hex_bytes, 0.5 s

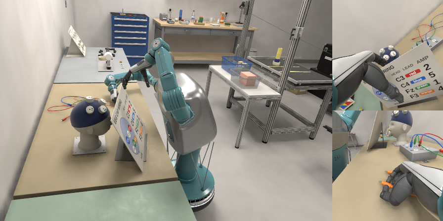R -238 795 1622, 67 72 -17, -24 0 -97, 2, tips 18 33 106, 19 57 107, 6 44 73. L -108 466 1191, 0 100 0, 96 0 28, 96, tips 15 12 123, 21 -106 124, 4 -106 125. Base. Camera 793, 4 45 89, 100 -8 0

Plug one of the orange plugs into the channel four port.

8568047A9800800800FFF80781C80180C7D67F180180B7D0800800800800800800000800800800800800800800800800800800800
